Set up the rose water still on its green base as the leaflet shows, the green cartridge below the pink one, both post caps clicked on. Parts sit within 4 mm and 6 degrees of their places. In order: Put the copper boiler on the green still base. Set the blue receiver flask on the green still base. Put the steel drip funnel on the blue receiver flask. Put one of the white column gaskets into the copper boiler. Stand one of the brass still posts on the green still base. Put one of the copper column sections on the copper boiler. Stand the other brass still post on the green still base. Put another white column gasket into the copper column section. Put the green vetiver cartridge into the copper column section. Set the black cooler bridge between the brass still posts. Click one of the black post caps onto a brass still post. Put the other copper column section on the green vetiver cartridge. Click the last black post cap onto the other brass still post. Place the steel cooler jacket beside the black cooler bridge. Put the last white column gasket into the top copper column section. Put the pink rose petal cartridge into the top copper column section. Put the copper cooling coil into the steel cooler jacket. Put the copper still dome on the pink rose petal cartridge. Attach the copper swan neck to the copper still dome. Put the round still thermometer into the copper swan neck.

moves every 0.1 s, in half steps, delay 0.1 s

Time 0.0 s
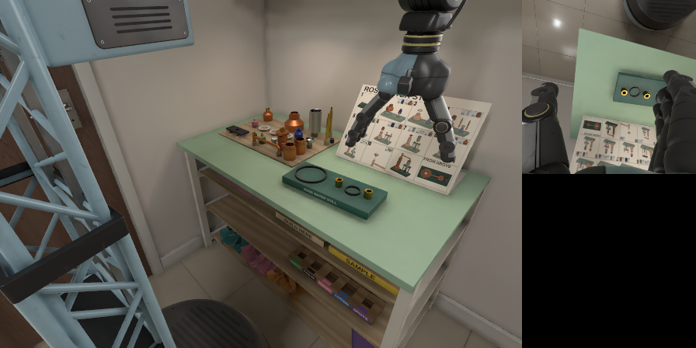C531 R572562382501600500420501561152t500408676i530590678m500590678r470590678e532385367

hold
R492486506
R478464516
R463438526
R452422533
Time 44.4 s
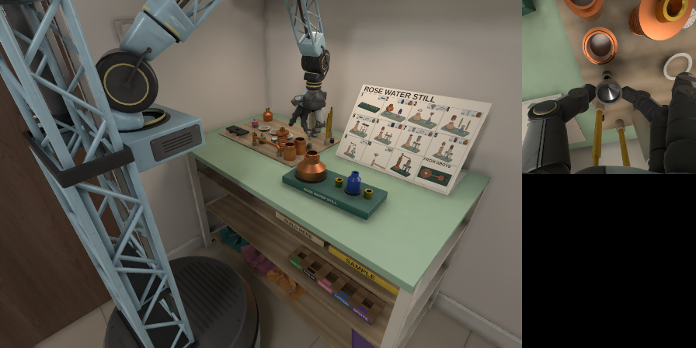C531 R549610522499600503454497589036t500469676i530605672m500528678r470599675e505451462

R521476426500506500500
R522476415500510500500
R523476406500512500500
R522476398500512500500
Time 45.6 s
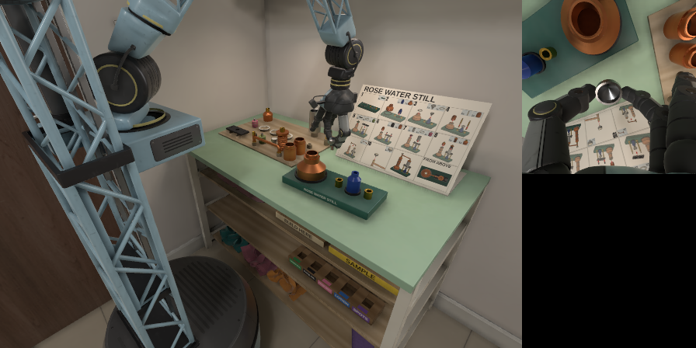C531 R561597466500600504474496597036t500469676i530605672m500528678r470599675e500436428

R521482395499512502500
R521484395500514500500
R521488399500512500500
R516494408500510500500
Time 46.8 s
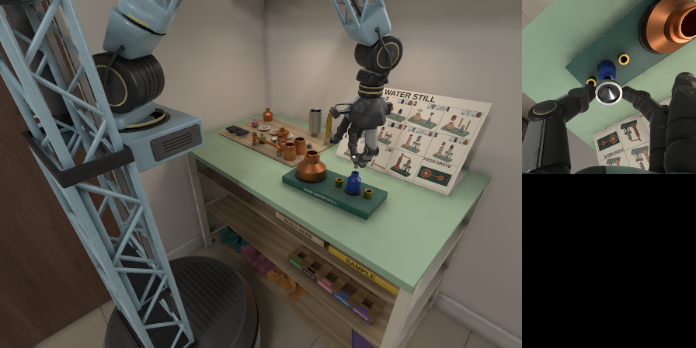C531 R569593427499600504488496599036t500469676i530605672m500528678r470599675e497435407

R500510500
R500522500
R500526500
R500520500
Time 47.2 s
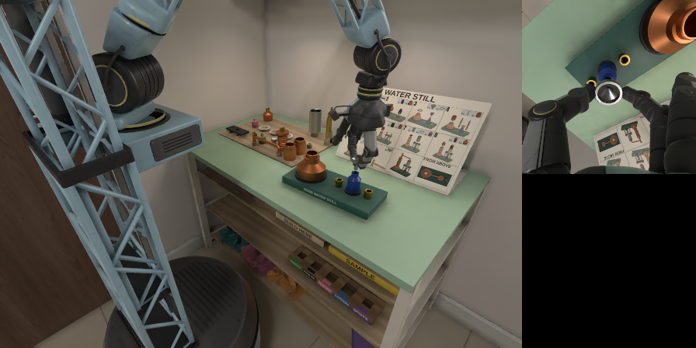C531 R569595427500600503488497599036t500469676i530605672m500528678r470599675e498436408

R500514500
R500516500
R500518500
R498516499
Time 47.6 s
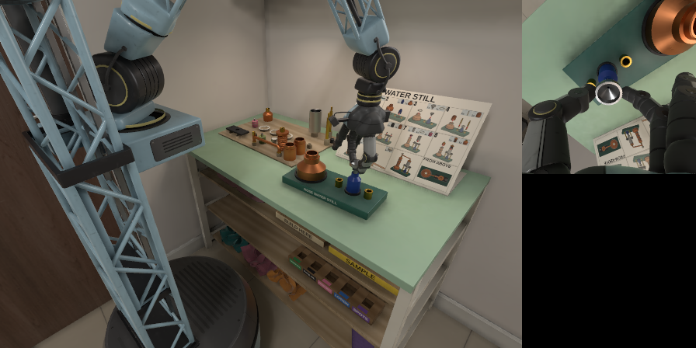C531 R569599427500600503488497599036t500469676i530605672m500528678r470599675e501438408

hold
R500502500
hold
hold
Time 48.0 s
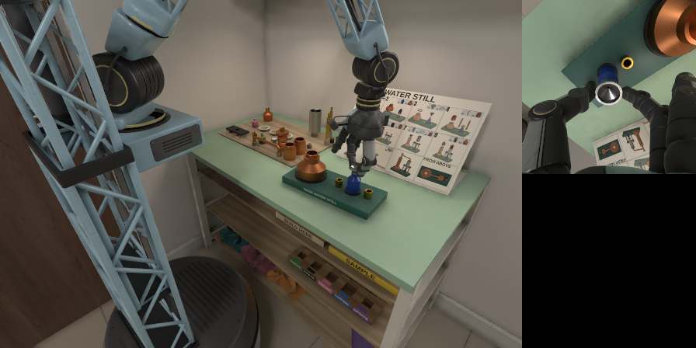C531 R569601427500600503488497599036t500469676i530605672m500528678r470599675e502439408

R500498500t500504499i500501499m500494498
R500496500t500499500i500501500m500499500
Ri500501500m500501500
Rt500499500
R500494500t500499500m500501500
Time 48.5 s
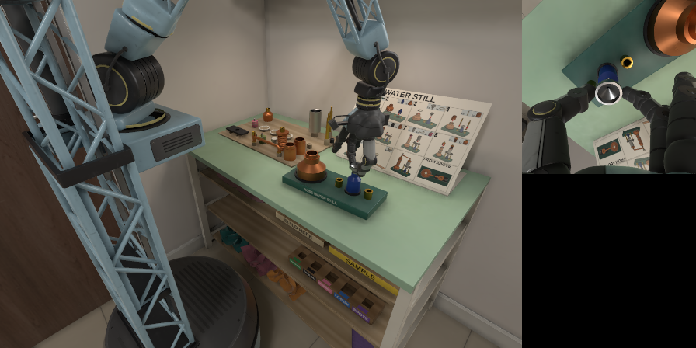C531 R569600427500600503488497599038t500468676i530605672m500529678r470599675e502439408

R500488500t500499500m500501500
R499480502t500495500i500502499m500505500r500502499
R499474502t500491500i500508494m500509500r500513492
R500466500t500493500i500510493r500516490
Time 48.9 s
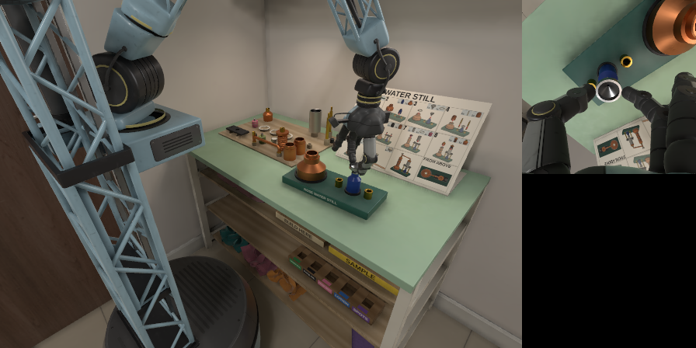C531 R569598427500600503488497599041t500466676i530605672m500531678r470599675e500437408

R500462500i500515488m500505500r500516490
R500472500i500511491r500514489
Ri500510492r500511491
hold
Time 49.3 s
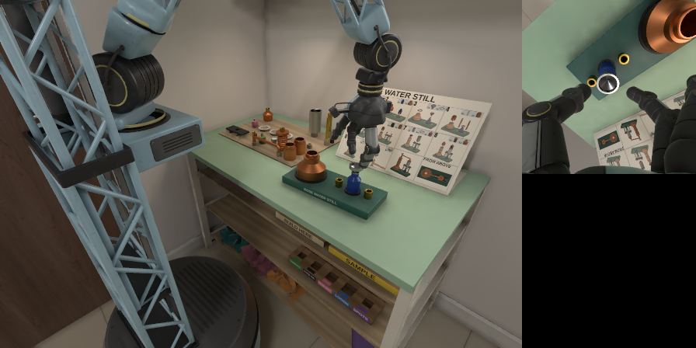C531 R569591427500600503488497599055t500460676i530618662m500539678r470617664e496434408

hold
Ri500501499
R495496514t500496500m500503500r500501499
R486490537t500493500m500507500
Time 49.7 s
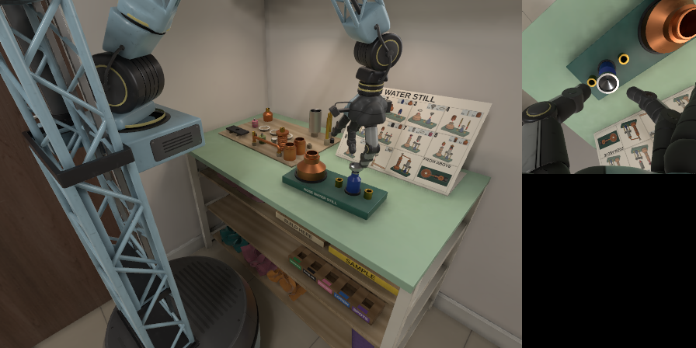C531 R569591427500600503488497599056t500460676i530624657m500539678r470624658e496434408

R473484565499502502500t500493500m500507500
R465484586499504502500
R462490598499506504500t500497500
R459494606499508504500
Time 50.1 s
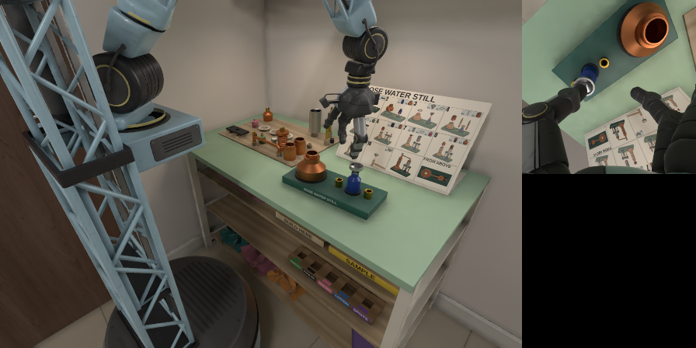C531 R563589441499600503490497599069t500453676i530625657m500545678r470624657e494431414

R456498609498508506500
R457502612499508504500
R457504612499508504500
R460506611499508504500
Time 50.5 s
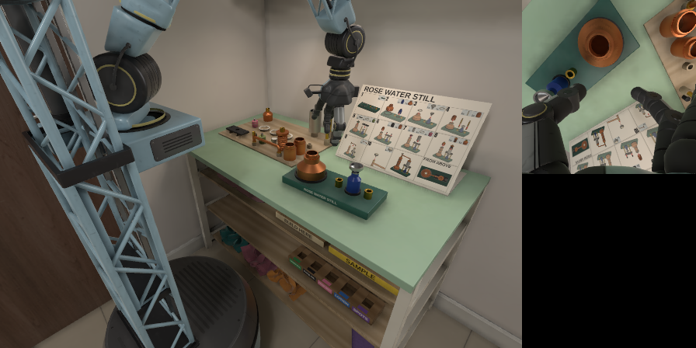C531 R555589463496600502496497600070t500452676i530625657m500546678r470624657e492430426

R458504613499508504500
R461506612501508506500
R461506612501508506500
R462508611501508506500
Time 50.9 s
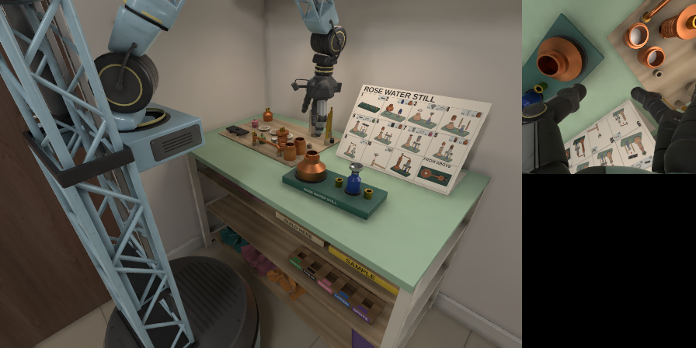C531 R547590486493600502502498600070t500452676i530625657m500546678r470624657e492431439

R461510612499508504500
R462510611499508504500
R464510615500508503500
R464512612502508504500
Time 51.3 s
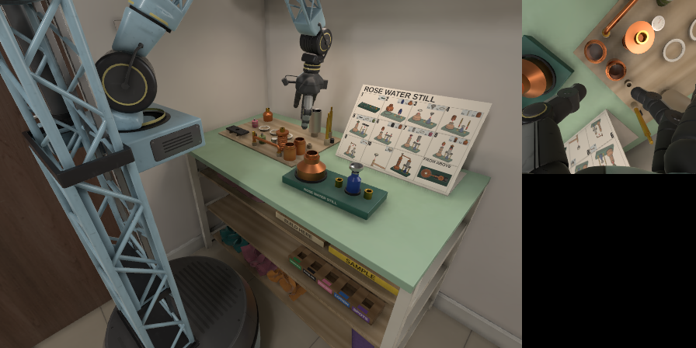C531 R539592509490599502508499600070t500452676i530625657m500546678r470624657e492435452

R464516612502508504500
R465520610501508506500
R461528610501508506500
R457534605501508506500
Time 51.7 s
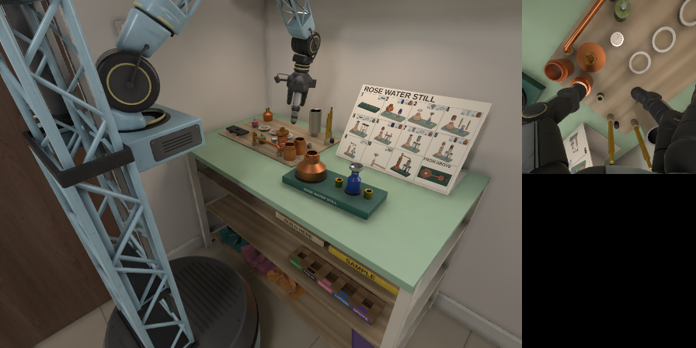C531 R532595531487599503514499599070t500452676i530625657m500546678r470624657e493441465

R453544599500508503500
R451552593500508503500
R448558586503508502500
R451556575503506502500
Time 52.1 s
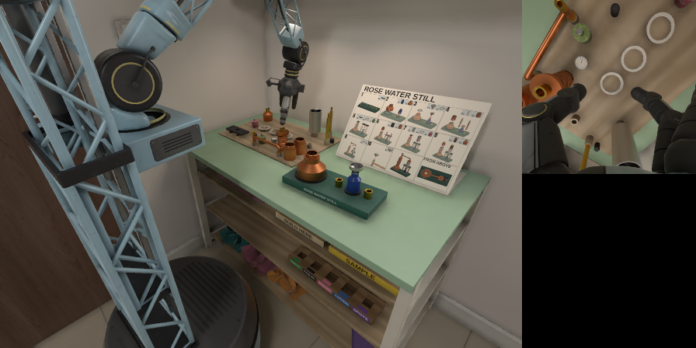C531 R522605551484599503520500598070t500452676i530625657m500546678r470624657e493450480

R457550563
R465542552502502501500
R476528534
R487512515
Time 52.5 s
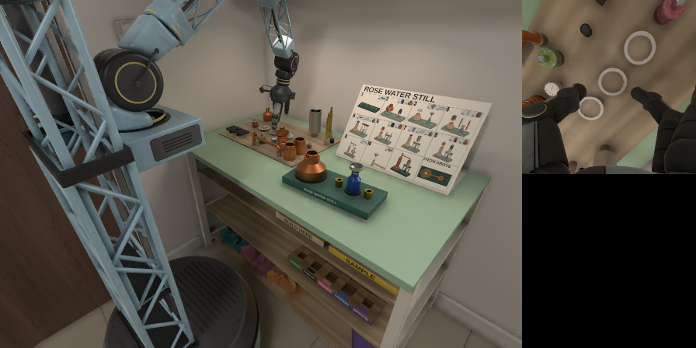C531 R514614564483598504522500597070t500452676i530625657m500546678r470624657e493459491

hold
hold
hold
R505526503501500498500
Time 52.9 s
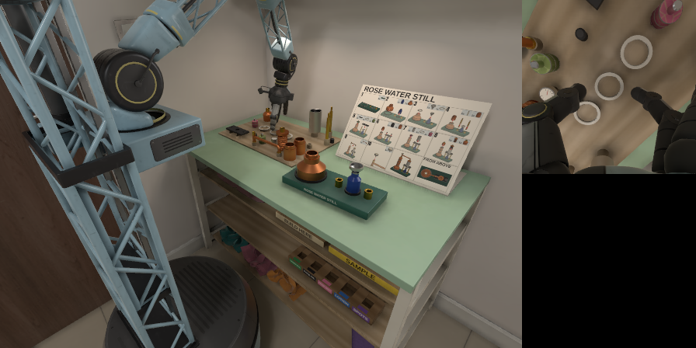C531 R513615565483598505522499597070t500452676i530625657m500546678r470624657e493460493

R509550504501500496500
R508560503
R502542501
R500520500
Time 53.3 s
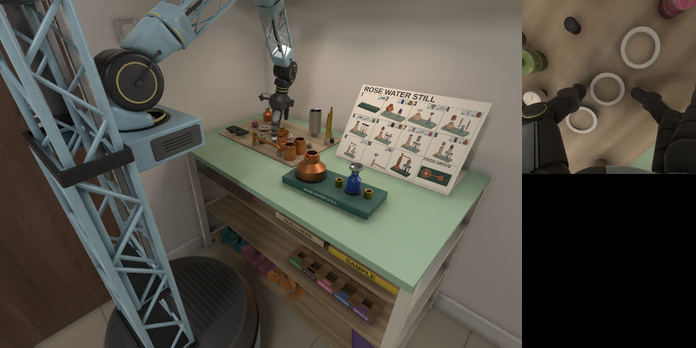C531 R514624566484599504522499598070t500452676i530625657m500546678r470625657e494465496

R500506500
hold
Rm500501500
hold
Rt500503500m500497500
Rt500507500m500493500
Rt500510500m500489500
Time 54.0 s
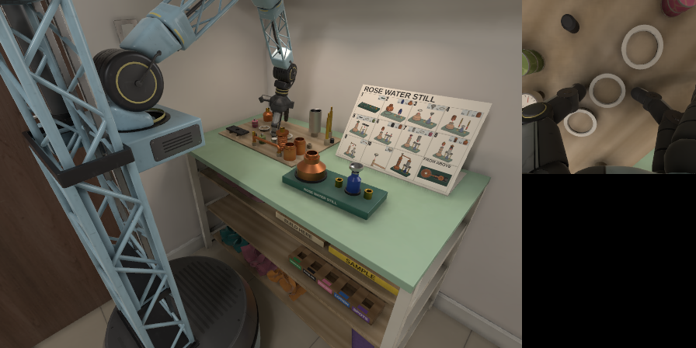C531 R514625566485599505522499597070t500452676i530625657m500545678r470624657e494467497

Rt500512500m500488500
Rt500512500m500495500
Rt500504500i500499501m500496500r500499501
Rt500505499i500494505m500492498r500493506
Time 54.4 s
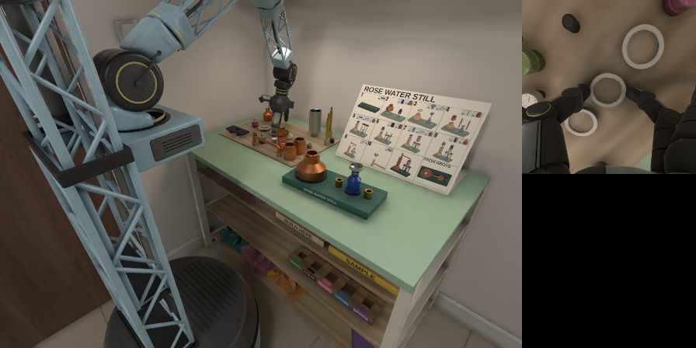C531 R514625565485599504522499597054t500459676i530625657m500537678r470624657e494467497

Ri500493506m500491498
R499504502t500507499i500493506m500490498r500492506
R499502502i500492506m500492499r500492506
R500500500i500492506r500492506
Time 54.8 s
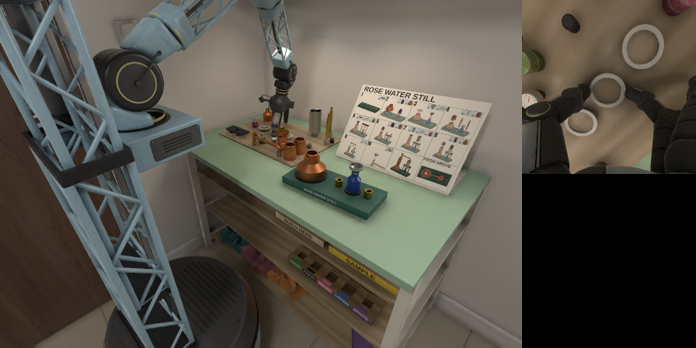C531 R514625565485599504522500598052t500459676i530618663m500535678r470617663e494467497

R500498500i500492506r500492505
R500494500i500492505r500492505
R500490500i500492505r500492505
R500482500m500491498r500492505
